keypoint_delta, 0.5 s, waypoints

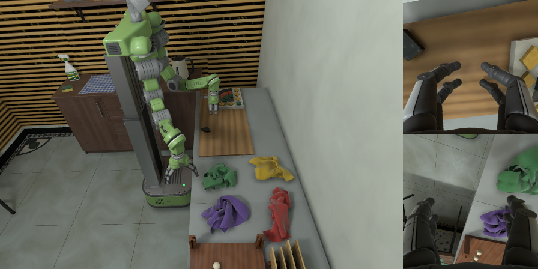R -158 950 739, 0 100 0, 96 0 28, 126, tips 18 -74 147, 18 74 147, -18 74 147, -18 -74 147. L 28 1050 1387, 0 100 1, 18 -1 98, 35, tips 19 25 147, 18 -26 146, -18 -26 147, -18 26 146. Base. Camera 1129, -4 68 74, 100 6 0

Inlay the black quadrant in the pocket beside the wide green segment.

R500500501500499498500500499i500500500m500500500r500500500 L445515387507500497492499500t500500500i500500500m500501500r500500500 B500500500
